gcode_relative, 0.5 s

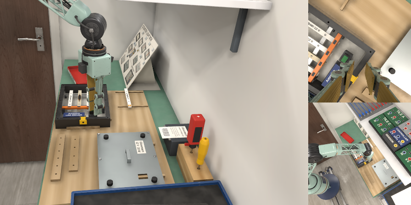R 853 -156 106, 1 -1 -100, 46 -89 1, 32. Base. Camera 834 -1203 739, 22 84 -49, 98 -19 10

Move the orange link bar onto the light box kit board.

G91 G1 X-36.5 Y73.5 Z-0.3 A0.4 B0.0 C-19.8 S32.3
